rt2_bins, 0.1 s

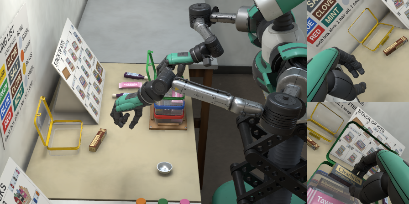R 467 -20 158, 39 1 -92, 92 -6 39, 20, tips 15 29 124, 24 64 125, 7 64 125, -10 43 56, -22 42 50. L 597 339 206, 9 -4 -100, -94 32 -10, 15, tips 15 -32 124, 24 -62 125, 7 -62 125, -10 -40 66, -22 -39 59. Base. Camera 525 1580 1075, -1 -84 -54, -100 0 1

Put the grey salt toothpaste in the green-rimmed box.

0 128 128 123 128 128 128 242 128 128 128 128 128 128 128 128 128 128 128 128 128 128 128 128 128 128 128 128 128 214 128 128 128 128 128 128 128 128 128 128 128 128 128 128 128 128 128 128
